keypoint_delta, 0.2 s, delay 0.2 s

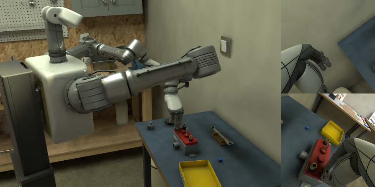R 145 609 1108, 0 100 1, 11 1 -99, 1, tips 17 38 134, 17 62 136, 7 49 68, -11 46 60. L 69 510 1416, 0 100 0, -96 0 -26, 67, tips 12 -9 134, 26 -92 136, 6 -93 136, -11 -44 71. Base. Camera 692, -1 37 93, 100 4 0

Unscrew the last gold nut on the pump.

R500500501490499487514499512t501516494i503482493m500499500r500500500 L500500500504500501495500499t500500500i500500500m500500500r500500500 B500500500
